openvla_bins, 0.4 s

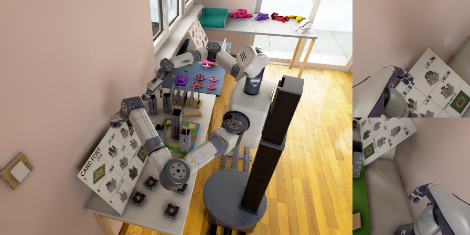R -135 -125 1481, 3 76 65, -86 35 -37, 68, tips 15 5 124, 24 88 125, 6 89 125, -10 40 66, -21 39 60. L -252 55 1111, 2 76 65, 83 35 -43, 74, tips 15 -3 124, 24 -91 126, 7 -91 125, -10 -40 66, -21 -39 59. Base. Camera 1060, -2 -76 -65

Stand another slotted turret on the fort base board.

109 104 172 129 159 156 182 128 128 128 128 128 128 128 128 128 128 128 128 128 128 128 128 128 128 128 128 128 196 128 128 128 128 128 128 128 128 128 128 128 128 128 128 128 128 128 128
